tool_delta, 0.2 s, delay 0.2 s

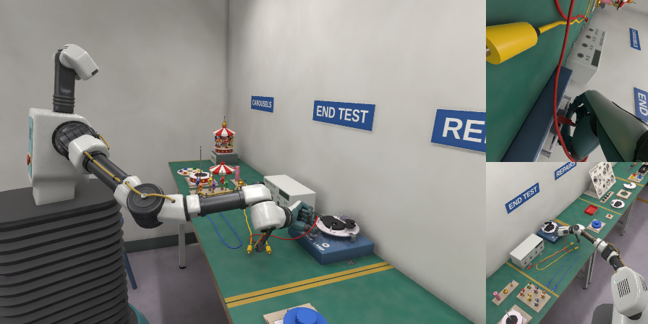R 247 414 816, 94 35 1, 0 -2 100, 2, tips 17 34 106, 19 57 108, 7 45 62, -10 43 56, -22 42 51. Base. Camera 1281, 1 25 97, 100 -3 0

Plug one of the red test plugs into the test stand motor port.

R510498503500500500498t504529479i505474479m500500501r500500501l500499501 B500500500
